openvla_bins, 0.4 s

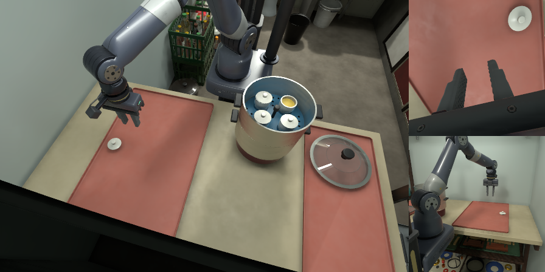R -236 -48 687, -1 52 85, -97 -22 12, 32. Base. Camera 738, 1 -52 -86

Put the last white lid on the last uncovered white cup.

67 145 164 129 129 127 74 128 128 128
